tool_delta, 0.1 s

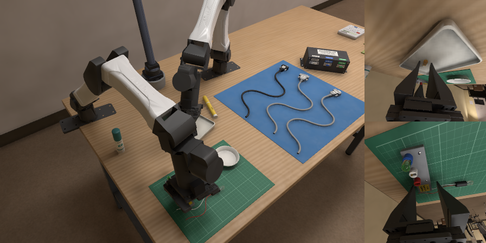R 5 649 361, 16 96 -25, 83 0 55, 52. L 17 652 625, -10 86 -50, 98 -1 -21, 24. Camera 673, 0 70 71, 100 1 0

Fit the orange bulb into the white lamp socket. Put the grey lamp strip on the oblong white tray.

R501500505500500500500 L500500502500500500500
